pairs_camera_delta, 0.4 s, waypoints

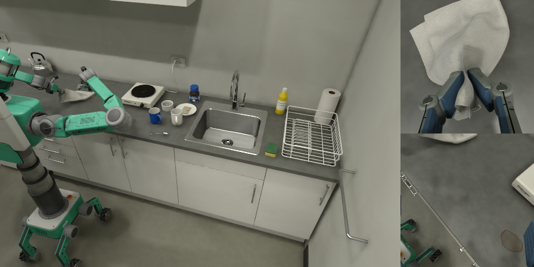R -668 -284 1620, -34 7 94, 92 -19 35, 116. L -1030 -311 1989, 25 17 95, 93 24 -29, 5. Base. Camera 1997, 0 -77 -64

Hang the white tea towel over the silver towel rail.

R: position x=+0 y=+0 z=+0 | L: position x=-12 y=-103 z=-110 rotation rx=+1.7 ry=+0.0 rz=-1.1 grip=-5 | base forward=+0 left=+0 turn_left=+0.0
